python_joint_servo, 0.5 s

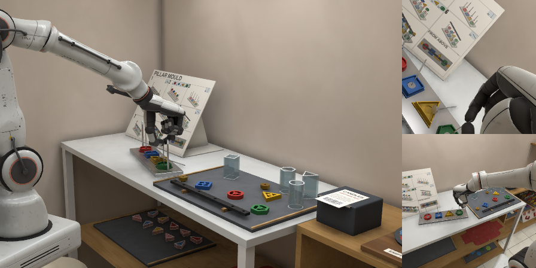R joints 20 -12 129 0 24 -16, 547 -145 890, 10 -4 -99, 96 -27 11, 0, tips 25 52 155, 27 76 157, 9 63 91, -14 60 82, -31 58 74. Torso joints 339. Base. Camera -880 -1125 1350, 84 49 -24, 51 -86 0
arm.servo_j([0.348, -0.210, 2.244, 0.008, 0.414, -0.274])
arm.gripper.move(0.000)
arm.move_thumb(0.025, 0.052, 0.155)
arm.move_index(0.027, 0.076, 0.157)
arm.move_middle(0.009, 0.063, 0.091)
arm.move_ring(-0.014, 0.060, 0.082)
arm.move_little(-0.031, 0.058, 0.074)
torso.move(0.339)
base.move(0.000, 0.000, 0.000)

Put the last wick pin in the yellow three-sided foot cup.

arm.servo_j([0.348, -0.210, 2.244, 0.006, 0.413, -0.273])
arm.gripper.move(0.006)
arm.move_thumb(0.024, 0.047, 0.155)
arm.move_index(0.026, 0.087, 0.157)
arm.move_middle(0.008, 0.062, 0.103)
arm.move_ring(-0.014, 0.057, 0.091)
arm.move_little(-0.031, 0.058, 0.081)
